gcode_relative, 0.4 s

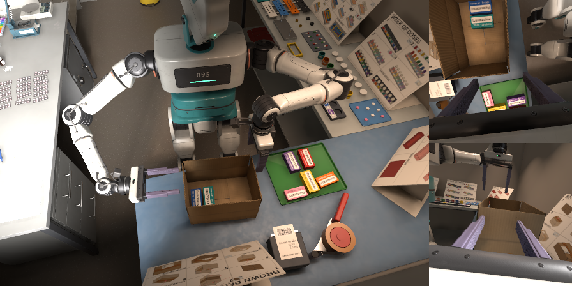R 444 -139 162, 2 100 0, 100 -2 -1, 76. L 409 159 233, 1 -1 -100, -100 -6 -1, 108. Base. Camera 886 -30 1086, -54 5 -84, 11 99 -1

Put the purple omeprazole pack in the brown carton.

T2 G91 G1 X-31.3 Y95.6 Z-36.1 A0.0 B0.5 C2.5 S107.7
